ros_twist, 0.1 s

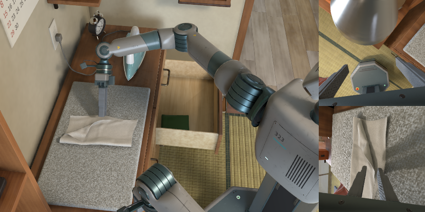R 379 -685 856, 47 52 -72, -49 -52 -70, 29. L 559 -110 1047, 0 0 -100, 0 -100 0, 128. Camera 803 185 2029, -41 -49 -77, -78 63 2

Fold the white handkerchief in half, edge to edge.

right_twist: {linear: {x: -0.002, y: -0.009, z: 0.100}, angular: {x: -0.25, y: 0.57, z: -0.34}}
right_gripper: {position: 0.029}
left_twist: {linear: {x: 0.000, y: 0.000, z: 0.000}, angular: {x: 0.00, y: 0.00, z: 0.00}}
left_gripper: {position: 0.128}
